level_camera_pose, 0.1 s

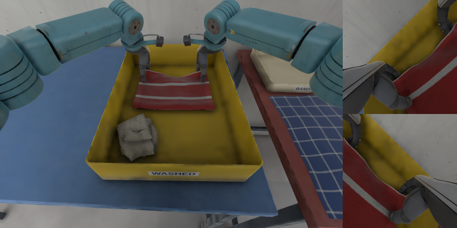R 112 363 498, 0 98 -21, 1 21 98, 50, tips 15 14 124, 21 79 126, 4 79 125. L -99 365 499, -1 98 -21, -1 -21 -98, 51, tips 15 -14 125, 21 -80 125, 4 -79 125. Base. Head 0 50. Camera 407, 0 77 64, 100 0 0
R528591374500598479501521598050t500500500i500500500m500500500 L475591375499598479499479402051t500500500i500500500m500500500 B500500500 E500500

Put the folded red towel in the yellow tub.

R528590376500598479501521598050i500501499 L475591377499598479499479402050m500499500
